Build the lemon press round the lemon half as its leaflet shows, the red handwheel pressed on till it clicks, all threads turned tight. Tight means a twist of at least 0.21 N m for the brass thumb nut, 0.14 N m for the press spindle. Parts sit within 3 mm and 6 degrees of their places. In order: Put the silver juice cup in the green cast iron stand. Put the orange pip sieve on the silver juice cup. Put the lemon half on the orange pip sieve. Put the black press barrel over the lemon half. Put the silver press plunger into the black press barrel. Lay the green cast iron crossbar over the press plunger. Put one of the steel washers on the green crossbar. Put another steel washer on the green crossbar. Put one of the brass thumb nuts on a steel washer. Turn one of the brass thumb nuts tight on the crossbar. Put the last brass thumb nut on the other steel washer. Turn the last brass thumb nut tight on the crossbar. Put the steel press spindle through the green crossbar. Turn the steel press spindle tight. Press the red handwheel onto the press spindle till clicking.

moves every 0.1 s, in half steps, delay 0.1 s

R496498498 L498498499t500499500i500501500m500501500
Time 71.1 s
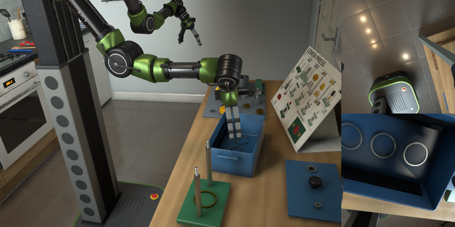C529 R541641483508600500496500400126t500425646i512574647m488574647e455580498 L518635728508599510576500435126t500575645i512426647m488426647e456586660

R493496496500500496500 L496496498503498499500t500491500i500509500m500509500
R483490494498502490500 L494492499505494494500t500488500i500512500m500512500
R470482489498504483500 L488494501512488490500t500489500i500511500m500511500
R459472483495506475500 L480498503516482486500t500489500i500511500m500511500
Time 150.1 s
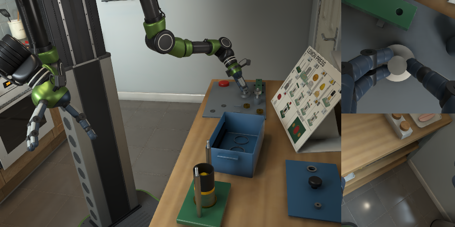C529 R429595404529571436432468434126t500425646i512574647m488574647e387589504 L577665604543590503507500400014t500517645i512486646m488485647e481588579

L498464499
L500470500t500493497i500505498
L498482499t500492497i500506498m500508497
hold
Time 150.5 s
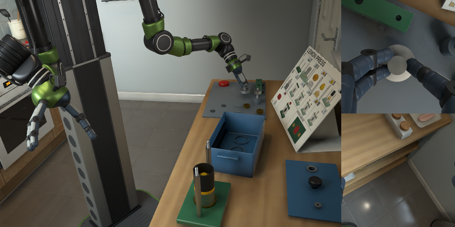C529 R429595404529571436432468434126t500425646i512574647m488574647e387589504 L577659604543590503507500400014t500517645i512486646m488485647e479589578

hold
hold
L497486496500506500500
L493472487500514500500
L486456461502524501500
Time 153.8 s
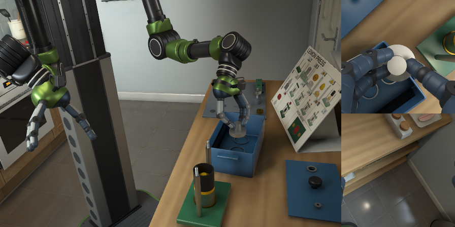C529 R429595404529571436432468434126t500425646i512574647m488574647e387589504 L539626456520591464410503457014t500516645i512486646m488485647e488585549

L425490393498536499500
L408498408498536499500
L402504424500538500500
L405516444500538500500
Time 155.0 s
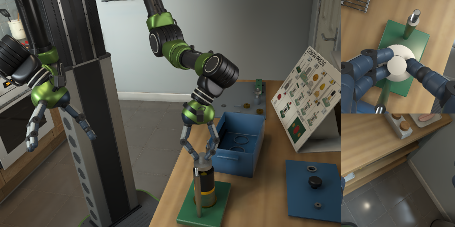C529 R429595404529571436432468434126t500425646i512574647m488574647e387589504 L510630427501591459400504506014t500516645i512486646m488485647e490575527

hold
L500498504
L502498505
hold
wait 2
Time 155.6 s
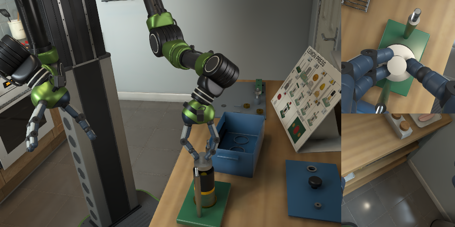C529 R429595404529571436432468434126t500425646i512574647m488574647e387589504 L511630428501591459400504506014t500516645i512486646m488485647e490576527

L498506504i500507497
L498516504
L498522504502500501500
L498520504
L499518502
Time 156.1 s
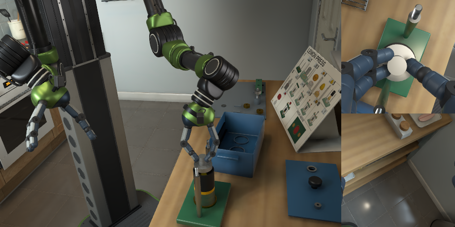C529 R429595404529571436432468434126t500425646i512574647m488574647e387589504 L510633428501591460400504506013t500516645i512487646m488485647e490576527

L499518502
L499516502
L498514504
L498510504
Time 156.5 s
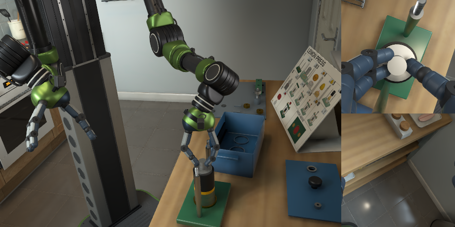C529 R429595404529571436432468434126t500425646i512574647m488574647e387589504 L510637428501592460400503506013t500516645i512487646m488485647e490575527

hold
L501500503
hold
hold
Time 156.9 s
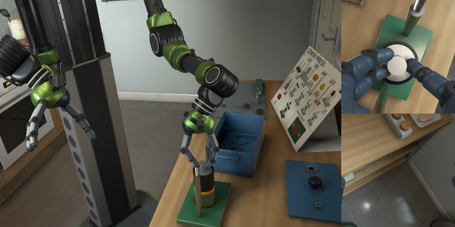C529 R429595404529571436432468434126t500425646i512574647m488574647e387589504 L510638428501592460400503506013t500516645i512487646m488485647e490575527

Lt500496499i500503499m500504499
Lt500501500i500501500m500501500
Lt500502500i500499500m500498500
Lt500503500i500497500m500497500
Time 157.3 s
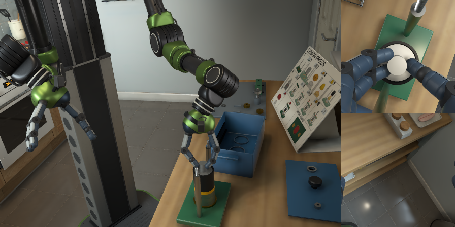C529 R429595404529571436432468434126t500425646i512574647m488574647e387589504 L510638428501592460400503506015t500518645i512486646m488484647e490575526

Lt500503500i500496500m500496500
Lt500503500i500496500m500496500
Li500497500
Li500497500m500497500
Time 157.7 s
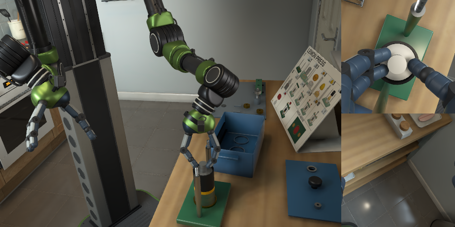C529 R429595404529571436432468434126t500425646i512574647m488574647e387589504 L510638428501592460400503506022t500521645i512483646m488481647e490575526

Li500497500
Lt500501500
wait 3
L499480502
L498462504
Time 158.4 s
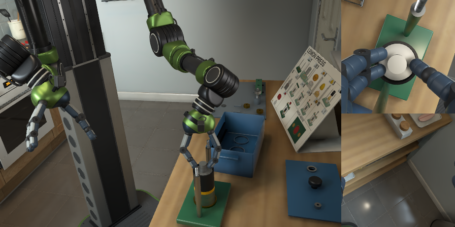C529 R429595404529571436432468434126t500425646i512574647m488574647e387589504 L510638428501592460400503506027t500523645i512479646m488478647e490575526

L503450508495490502500
L506450514489476503500t500504500i500496500m500496499
L517452529485466503500t500507500i500492500m500493499
L525454542483460502500t500507500
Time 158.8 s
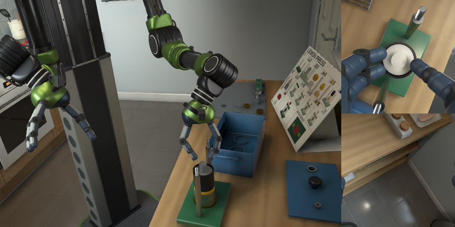C529 R429595404529571436432468434126t500425646i512574647m488574647e387589504 L511630429503590457400502498030t500524645i512477646m488477647e489577530

L537460560481458502500
L548466572482456500500
L557472586483456498500
L563476596486456497500
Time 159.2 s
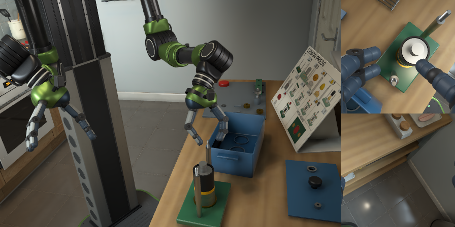C529 R429595404529571436432468434126t500425646i512574647m488574647e387589504 L518623439515585450404500472042t500530645i512471647m488471646e484584544

L567484605487456495500
L569490610488456494500
L567498614490454493500
L565504617493454492500
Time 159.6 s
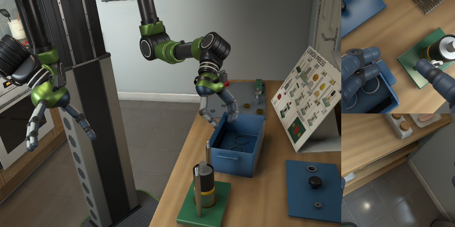C529 R429595404529571436432468434126t500425646i512574647m488574647e387589504 L533620459532580450417499445042t500530645i512471647m488471646e475589563

L563512618495454493500
L561518617495454493500
L558522618497452492500
L558526618499452493500
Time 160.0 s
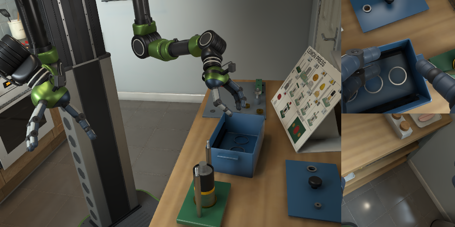C529 R429595404529571436432468434126t500425646i512574647m488574647e387589504 L543622478546577457433499426042t500530645i512471647m488471646e468590572

L556528619499452493500
L556530619500454496500
L554532618500454496500
L554532618502454496500
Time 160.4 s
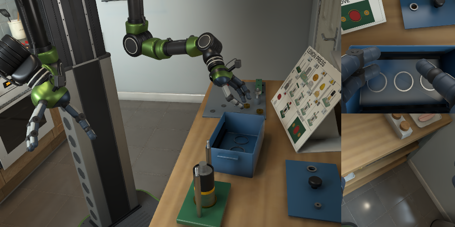C529 R429595404529571436432468434126t500425646i512574647m488574647e387589504 L555628501560575473459500409042t500530645i512471647m488471646e456589579

L553532620502452496500
L553532620503452499500
L552532621503452499500
L550532621502452501500
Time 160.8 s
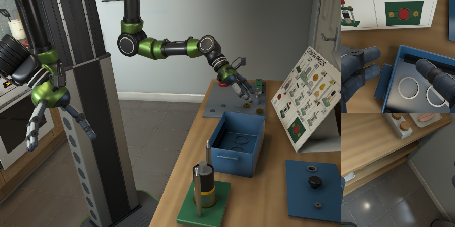C529 R429595404529571436432468434126t500425646i512574647m488574647e387589504 L563633520565575490483501401042t500530645i512471647m488471646e452588580

L548530620502452501500
L548530621502452501500
L548530621502452501500
L545530622502452501500
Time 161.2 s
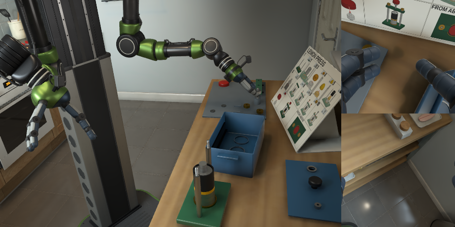C529 R429595404529571436432468434126t500425646i512574647m488574647e387589504 L572638542565576509512502401042t500530645i512471647m488471646e451588577

L543528621499452502500
L542528623499452502500
L544528624499452502500
L543528626498452504500
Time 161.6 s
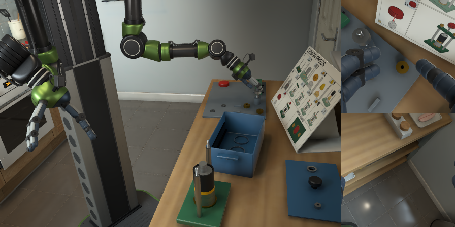C529 R429595404529571436432468434126t500425646i512574647m488574647e387589504 L580643563559577526540501408042t500530645i512471647m488471646e454589573

L543526626497452505500
L542526628497452505500
L542526628495454504500
L540526627495454504500
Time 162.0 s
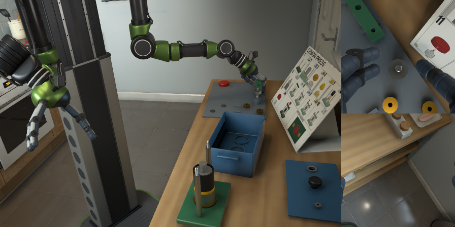C529 R429595404529571436432468434126t500425646i512574647m488574647e387589504 L587648586547579540564501423042t500530645i512471647m488471646e464589572

L540524622493454505500
L537526616493454505500
L534526603493454505500
L529526587493454505500
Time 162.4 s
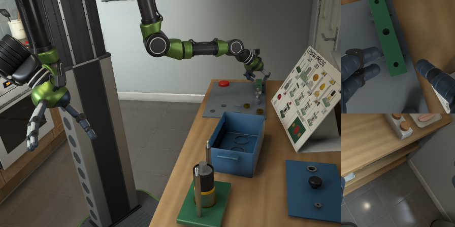C529 R429595404529571436432468434126t500425646i512574647m488574647e387589504 L594653607532582547583500444042t500530645i512471647m488471646e477589573

L522524566491456504500
L516524547492460503500
L509520527493468501500
L503514511495478502500
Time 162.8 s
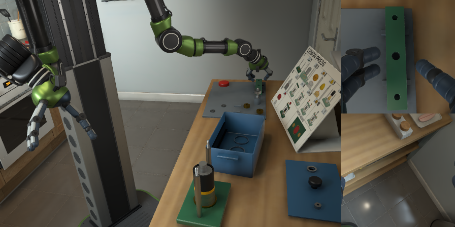C529 R430595404529571436432468434126t500425646i512574647m488574647e387589504 L598658619517585549595500467042t500530645i512471647m488471646e490587577

L501506503497488501500
hold
L497498501500498500500
L497498501
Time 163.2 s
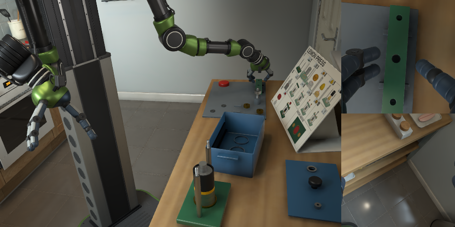C529 R429595404529571436432468434126t500425646i512574647m488574647e387589504 L598660619513586549597500475042t500530645i512471647m488471646e494586578

hold
L499500502
L498514508
L499530515
L499540515
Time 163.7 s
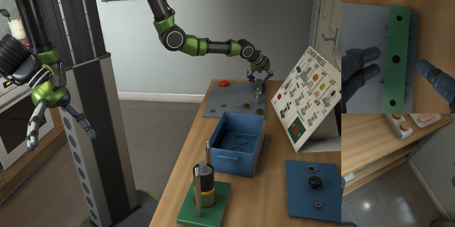C529 R429595404529571436432468434126t500425646i512574647m488574647e387589504 L598661620513586549597500475042t500530645i512471647m488471646e495585578

L502540510
L500534504
L497526501
L497514501
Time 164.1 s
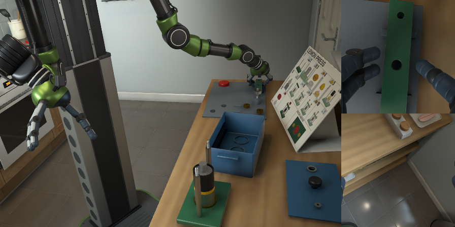C529 R429594404529571436432468434126t500425646i512574647m488574647e387589504 L599668622513586549597500475042t500530645i512471647m488471646e498584579

L497504501
L497500501
Lt500496500i500504500m500503500
Lt500495500i500505500m500504500
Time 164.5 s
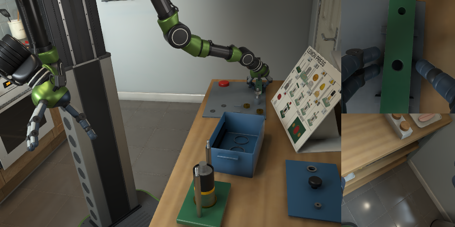C529 R429595404529571436432468434126t500425646i512574647m488574647e387589504 L599670622513586549597500475042t500530645i512471647m488471646e499584580

Lt500495500
Lt500495500i500505500m500504500
Lt500495500i500505500m500504500
Lt500495500i500505500m500504500
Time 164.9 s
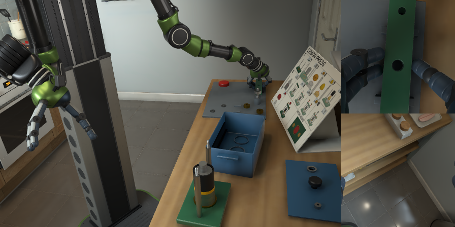C529 R429595404529571436432468434126t500425646i512574647m488574647e387589504 L599670622513586549597500475031t500524645i512476647m488475646e499584580

Lt500501500i500499500m500504501
Lt500496499i500503499m500502500
Lt500488496i500510497m500507498
Lt500480492i500516495m500513495
Lt500478491i500517494m500515495
L497492501i500518494m500515495
L497482501
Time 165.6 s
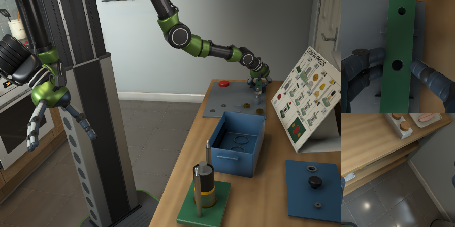C529 R430594404529571436432468434126t500425646i512574647m488574647e387589504 L599670622512586549597500475026t500521645i512478646m488478646e499584580

L497470501
L500458500
L498460499
L496464498
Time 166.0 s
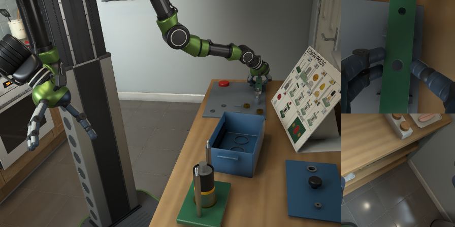C529 R430594404529571436432468434126t500425646i512574647m488574647e387589504 L599667622513586549597500475026t500521645i512478646m488478646e497585579

L496476498
hold
hold
hold
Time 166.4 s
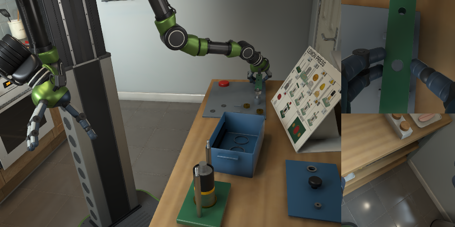C529 R429594404529571436432468434126t500425646i512574647m488574647e387589504 L599663622513586549597500475026t500521645i512478646m488478646e495585579

hold
hold
L496494498
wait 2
L495488497500506500500
L494480495500514500500
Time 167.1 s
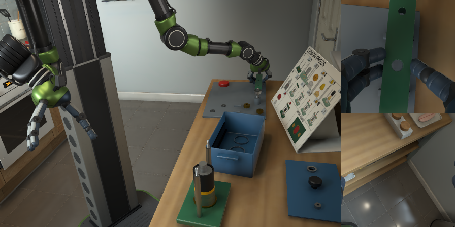C529 R430594404529571436432468434126t500425646i512574647m488574647e387589504 L599662622513586549597500475026t500521645i512478646m488478646e495585579

L489468487500526500500
L483462476499534497500
L475456458499540497500
L469456439499544497500
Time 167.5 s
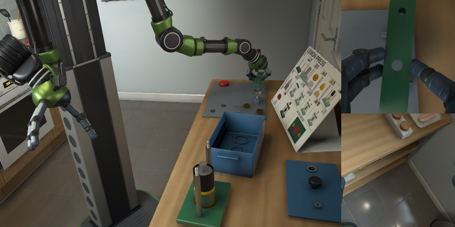C529 R430594404529571436432468434126t500425646i512574647m488574647e387589504 L597658619521586546592500460026t500521645i512478646m488478646e490587578

L463456424500546500500
L458460411500548500500
L452462401500546500500
L447464394498546499500
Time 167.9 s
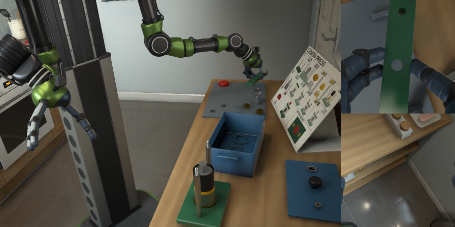C529 R429594404529571436432468434126t500425646i512574647m488574647e387589504 L591651605533586539577499436026t500521645i512478646m488478646e478589574

L446466391498546499500
L445468388498546499500t500480492m500516494
L445470388498546499500
L447472389497548501500
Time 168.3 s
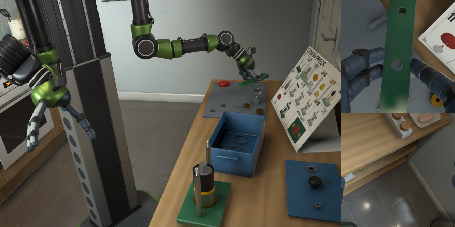C529 R429595404529571436432468434126t500425646i512574647m488574647e387589504 L582645586543586528556499417026t500521645i512478646m488478646e465590571

L448474392497548501500
L449474395497546501500
L448474396499546502500
L448476396499546502500
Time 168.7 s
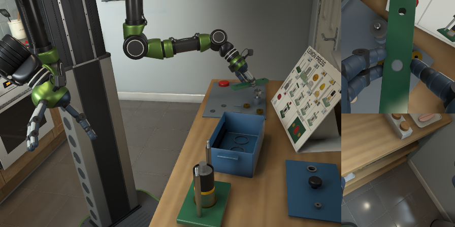C529 R429595404529571436432468434126t500425646i512574647m488574647e387589504 L574641566549586514530498405026t500521645i512478646m488478646e456589571

L448476396499548502500
L448476396497548501500
L450476397497546501500
L449478399497546501500
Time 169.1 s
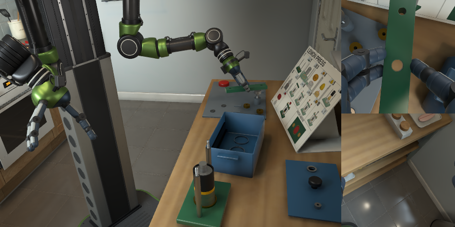C529 R429595404529571436432468434126t500425646i512574647m488574647e387589504 L564637545550586497499498400026t500521645i512478646m488478646e450588574

L450478397497546501500
L447478398499548502500
L448476396499548502500
L446476395499546502500
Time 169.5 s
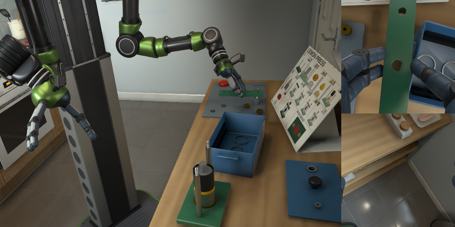C529 R429595404529571436432468434126t500425646i512574647m488574647e387589504 L556634529548586485474497403026t500521645i512478646m488478646e450588576

L446476395497546501500
L445476397497546501500
L445476397497548501500
L446476395499548502500
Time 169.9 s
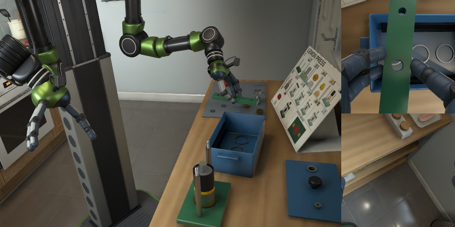C529 R429595404529571436432468434126t500425646i512574647m488574647e387589504 L547630510542586471448497415026t500521645i512478646m488478646e454588578

L446476395499546502500
L447476394499546502500
L447476394499546502500
L445476393499548502500
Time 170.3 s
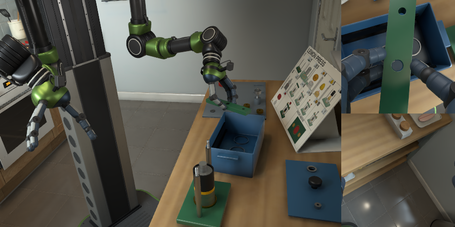C529 R429595404529571436432468434126t500425646i512574647m488574647e387589504 L537626491532586461426496433026t500521645i512478646m488478646e462589576

L443478392499548502500
L444478390499546502500
L442478389499546502500
L442478386499546502500
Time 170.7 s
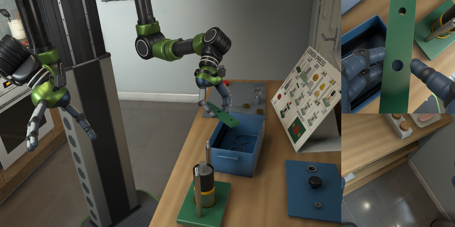C529 R429595404529571436432468434126t500425646i512574647m488574647e387589504 L527623471519586453410496456026t500521645i512478646m488478646e472589568

L442480386499546502500
L443484387499546502500
L444486390499548502500
L448490396499548502500
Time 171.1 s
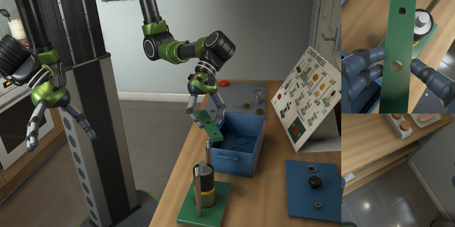C529 R429595404529571436432468434126t500425646i512574647m488574647e387589504 L517620451504586450402495483026t500521645i512478646m488478646e481587554

L453494408499546502500
L459500423499546502500
L469504439500544500500
L478508455500542500500
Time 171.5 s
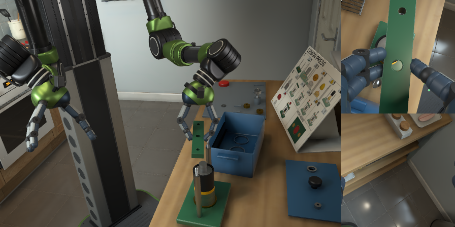C529 R429595404529571436432468434126t500425646i512574647m488574647e387589504 L508620434489586450401494512026t500521645i512478646m488478646e488581537

L489510474502534501500
L494510490501526503500
L496504498500516500500
L498500504
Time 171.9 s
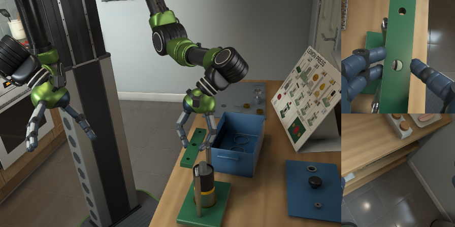C529 R429595404529571436432468434126t500425646i512574647m488574647e387589504 L506623429479586454405493531026t500521645i512478646m488478646e493574526

hold
L500496504500500500500t500481493m500517494
hold
hold
hold
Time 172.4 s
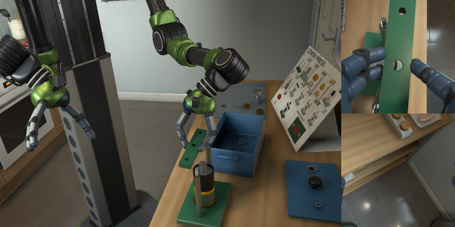C529 R429595404529571436432468434126t500425646i512574647m488574647e387589504 L506623429478586455406494533026t500521645i512478646m488478646e493573525

hold
L499496506
hold
hold
hold
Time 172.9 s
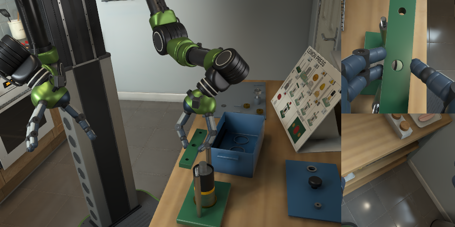C529 R429595404529571436432468434126t500425646i512574647m488574647e387589504 L506623429478586455406494533026t500521645i512478646m488478646e493573525

hold
L512496499499500497500
L522496496499500493500
L530496495500502491500
L524498497499502493500
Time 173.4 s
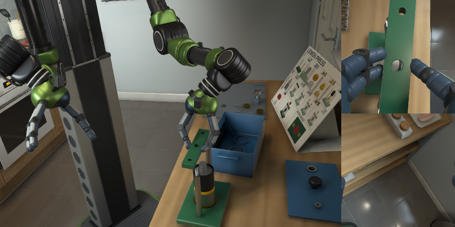C529 R429595404529571436432468434126t500425646i512574647m488574647e387589504 L508623429480587454406496533026t500521645i512478646m488478646e494573525

L516506499
L508514502499500497500
L503520504
L500520504
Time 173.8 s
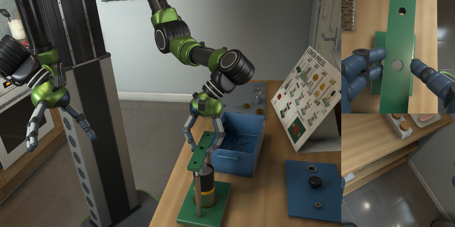C529 R429595404529571436432468434126t500425646i512574647m488574647e387589504 L511626428482587455406498534026t500521645i512478646m488478646e495571523

L498512504
hold
hold
hold
